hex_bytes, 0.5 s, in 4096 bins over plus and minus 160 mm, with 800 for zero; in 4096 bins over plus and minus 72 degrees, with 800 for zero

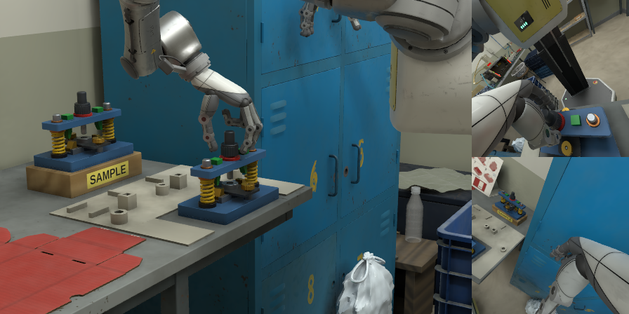R 209 153 1771, 7 99 -14, -84 14 52, 104, tips 9 -10 133, 25 112 135, 7 113 135, -11 113 131. L -17 346 1458, 0 100 2, -99 0 10, 42, tips 14 -21 134, 26 -80 135, 7 -80 135, -11 -43 71. Camera 466, 0 25 97, 100 1 0

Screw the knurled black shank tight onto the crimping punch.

8008008008008008000008008008008008008008008008008008008007F87FC7FB7E67F618B980800800800800800800800800800800800800
